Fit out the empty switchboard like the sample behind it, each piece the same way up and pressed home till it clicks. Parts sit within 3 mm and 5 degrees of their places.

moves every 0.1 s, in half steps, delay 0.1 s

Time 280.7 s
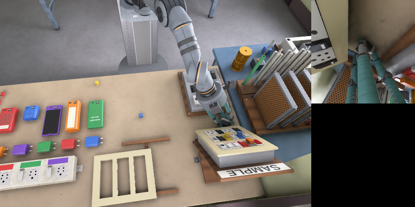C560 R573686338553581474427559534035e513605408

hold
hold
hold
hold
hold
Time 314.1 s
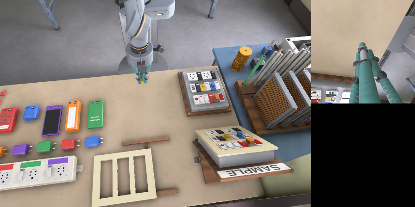C560 R490675385499600501408499539017e481568431

R627490488498502500500
R625492488
R627492488
R627492486
R629494487
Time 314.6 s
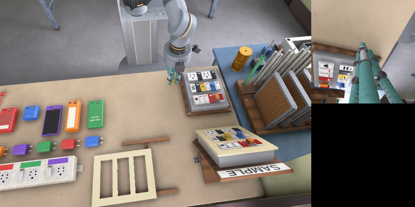C560 R525673382499600500408499540017e503574428

R625496488
R603498491
R574498492
R538500495
R513500497
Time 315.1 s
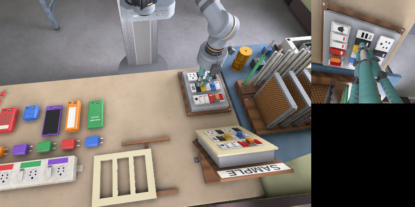C560 R552672379499600500408499540017e520584425

R500498498
hold
hold
R500504500
R500506500
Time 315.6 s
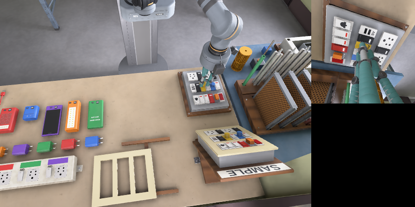C560 R553672379500600500408500540017e520583425

R502508500
R500510500
R500512502
R500512500
R500510500
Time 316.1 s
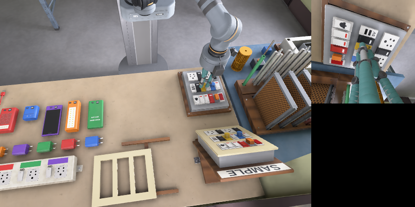C560 R553674379500600500408500540017e520584425

hold
hold
hold
R500500500500500498510
R500502500500500500507
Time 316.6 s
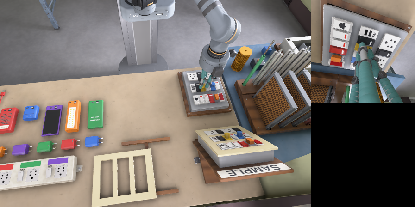C560 R553675379500600500408500540017e520584425

R500502500500500500500
hold
hold
hold
hold
R500478500
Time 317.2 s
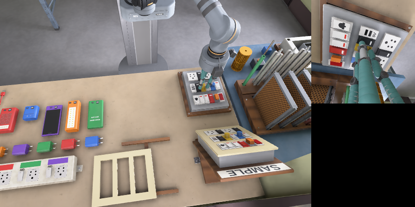C560 R553676379500600500408500540024e520584425

R500460500500496500476
R505466505498480500500
R510488511496458501500
R517498516493434502500
R521498522491418502500
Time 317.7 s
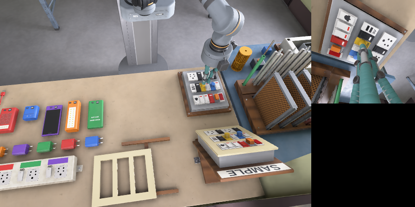C560 R555670381500600497401501511002e520581428

R521498522489410503500
R521500522488410505500
R523504522490410508500
R523504522490410508500
R521506524491410510500
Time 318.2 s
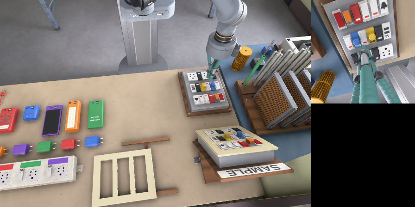C560 R561670387501599487427492433002e521577435

R521508524491410512500
R523510522488410514500
R522510520488414516500
R518510519490428514500
R513510514493448511500
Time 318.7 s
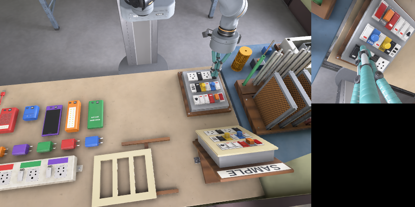C560 R567672393502598478499478402002e523576441

R506508508497472505500
hold
hold
hold
R500516500502500500500e500512494
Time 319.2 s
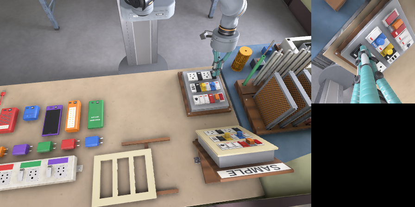C560 R568673394502597477511477403002e523576442

R500532500
R500532498
R500526500
R500528500500500500500
hold
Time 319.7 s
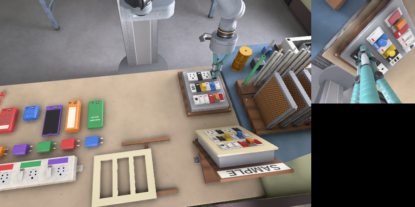C560 R568676394503597478512477403002e524578440

hold
R502532499
R502536499
hold
R502530499
R502512499
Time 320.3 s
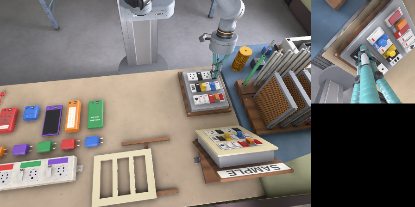C560 R568677394503597478512478403002e524578440

R498496500
R470492495
R444496492
R454510495
R484524498
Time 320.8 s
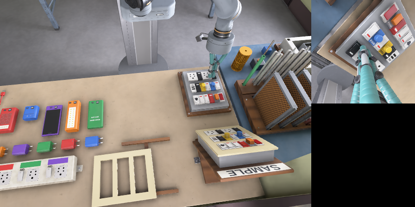C560 R560676393503597478512477403002e518575440

R502528500
R502534500
R502534500
R502530499
R502508499
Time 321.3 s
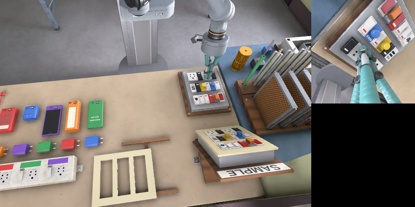C560 R559677392504597478512477403002e518575440

R496488499
R470484495
R444490494
R456508495
R484522496
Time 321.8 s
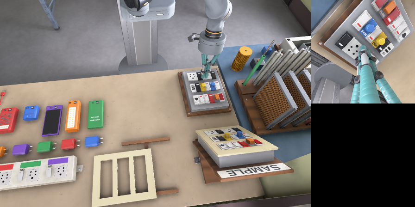C560 R552676392503597478512477403002e512573440

R502526499
R502532500
R502534500
R502528499
R502512499
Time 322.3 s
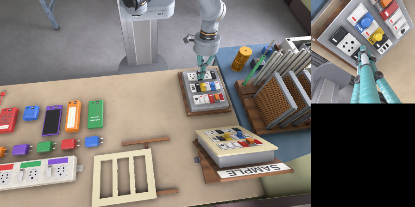C560 R551677392504597478512477403002e512573440

R497496497
R470492495
R444496492
R456510495
R484524496
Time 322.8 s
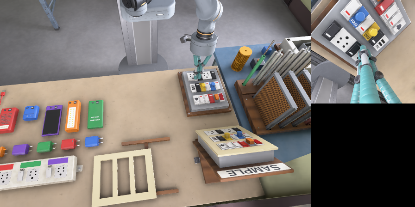C560 R544676390503597478512477403002e506571440

R502528499
R502532500
R502534500
R502528500
R502510500
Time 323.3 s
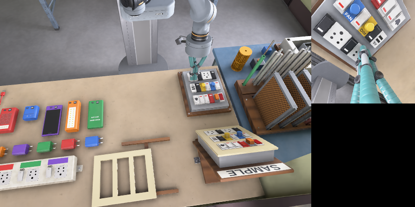C560 R543677390504597478512477403002e506571439

R501492494
R499490469
R498492440
R496500425
R495504429
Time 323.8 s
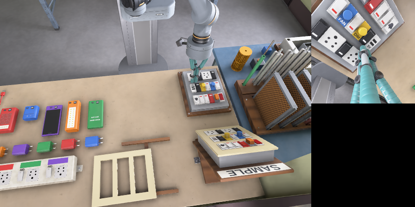C560 R542676382502598479512478403002e507574434

R497512456
R499520485
R502526499
R502536499
R500536498
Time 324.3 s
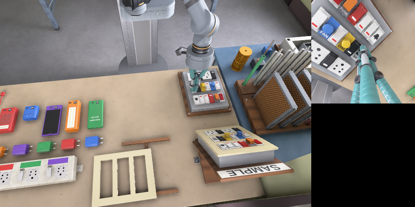C560 R541677374503597478512478403002e508577430

hold
hold
R501510496
R505488497
R522484501
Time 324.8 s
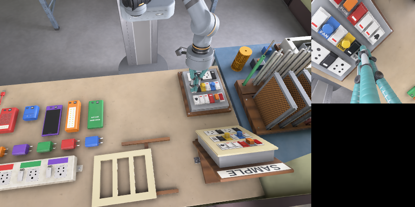C560 R542677374503598479512478403002e507577431

R537492507
R529510507
R512524501
R500528500
R500538500
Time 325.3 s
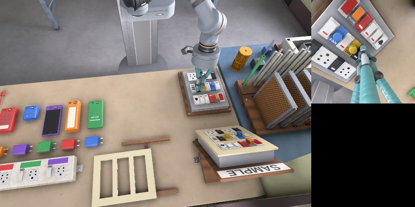C560 R547676375503597477512477403002e511578431

R500538500
R500532500
R500500500
R504468501
R524462504
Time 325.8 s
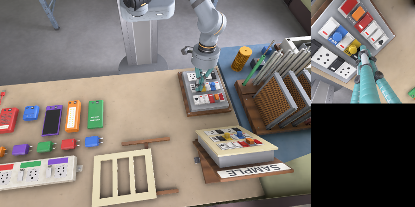C560 R548674375503598478512478403002e511577432

R539478508
R532500504
R513506499
R499506498
R498510500
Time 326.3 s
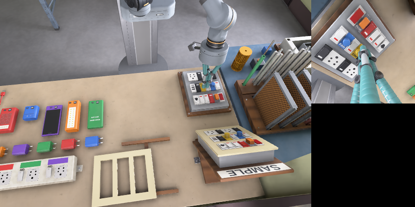C560 R553672375502597478512478403002e515578432

R502518500
R501524502
R500532500
R500540500
R500538500
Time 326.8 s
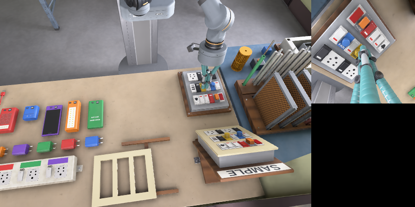C560 R553673376503597477512477403002e515578431

hold
hold
R502514500
R504496499
R524492496
R541494492
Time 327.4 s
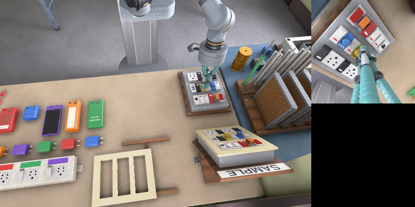C560 R554673375503598478512478403002e516579432

R531510493
R511526497
R500530498
R498528500
R500530502
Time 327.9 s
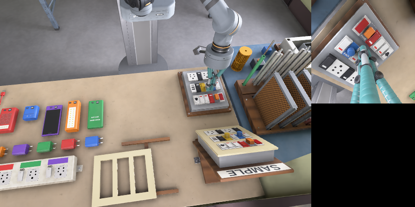C560 R559676374503597478512477403002e520582430

R500538502
R500540500
R500534500
R500500500
R503468503
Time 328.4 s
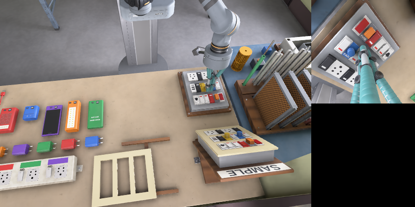C560 R559677374503597478512477403002e520582430

R520462511
R534476521
R530498514
R514506503
R500508500
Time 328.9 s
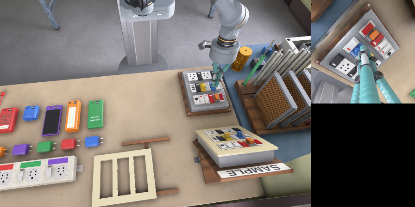C560 R565672377502597478512478403002e523581433

R498512500
R500518500
R500524500
R500534500
R500538500
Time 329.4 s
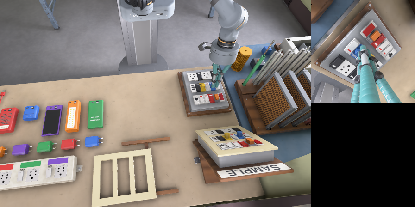C560 R564673377503597478512477403002e523582432

R500540500
hold
hold
R500516498
R504496499
R523492499
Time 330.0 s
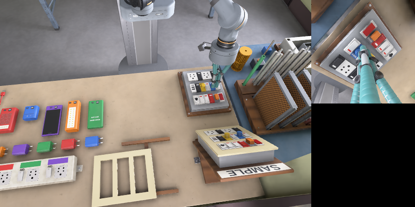C560 R564673377502598478512478403002e523582432

R540494498
R529510499
R511526499
R499530498
R498528500
